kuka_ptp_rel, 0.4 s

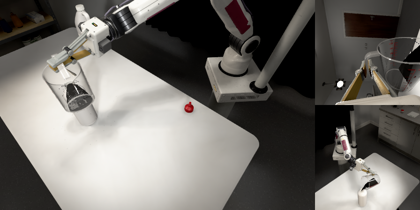R joints -17 37 75 -65 -37 133, 762 390 388, 64 77 -5, 16 -20 -97, 7. Camera 500 797 691, -2 -63 -78, -100 5 -1

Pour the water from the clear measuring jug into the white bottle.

PTP_REL {A1 0.46, A2 0.16, A3 -0.08, A4 0.54, A5 -0.84, A6 0.78}
GRIP(0.0)
